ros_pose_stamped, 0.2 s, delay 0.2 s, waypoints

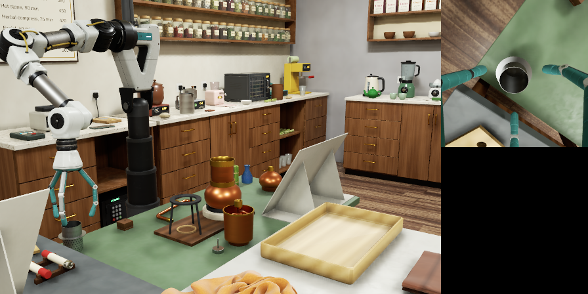R 392 -634 829, 7 -7 -100, 98 19 5, 108, tips 0 -60 199, 53 30 199, -52 30 199. Base. Camera 1516 -1332 1292, -60 77 -20, 79 61 -1
pose: {position: {x: 0.3921, y: -0.6341, z: 0.8295}, orientation: {x: 0.638, y: 0.768, z: -0.007, w: 0.049}}
gripper: {position: 0.1078}
thumb: {thumb_x: 0.0000, thumb_y: -0.0600, thumb_z: 0.1993}
index: {index_x: 0.0526, index_y: 0.0300, index_z: 0.1991}
middle: {middle_x: -0.0524, middle_y: 0.0299, middle_z: 0.1993}
base: {forward: 0.0000, left: 0.0000, turn_left: 0.000}

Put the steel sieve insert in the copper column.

pose: {position: {x: 0.3916, y: -0.6336, z: 0.8208}, orientation: {x: 0.639, y: 0.768, z: -0.007, w: 0.050}}
gripper: {position: 0.1007}
thumb: {thumb_x: 0.0000, thumb_y: -0.0540, thumb_z: 0.1993}
index: {index_x: 0.0466, index_y: 0.0270, index_z: 0.1991}
middle: {middle_x: -0.0474, middle_y: 0.0269, middle_z: 0.1993}
base: {forward: 0.0000, left: 0.0004, turn_left: 0.000}
